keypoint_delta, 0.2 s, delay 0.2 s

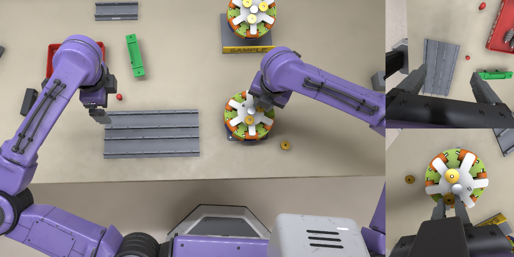R 191 863 328, 0 100 0, -90 0 45, 23. L -216 786 306, 0 100 0, -3 0 100, 94. Base. Camera 963, 0 96 29, 100 0 0

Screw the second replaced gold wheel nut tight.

R505500492469500481531500519 L500500500 B500500500
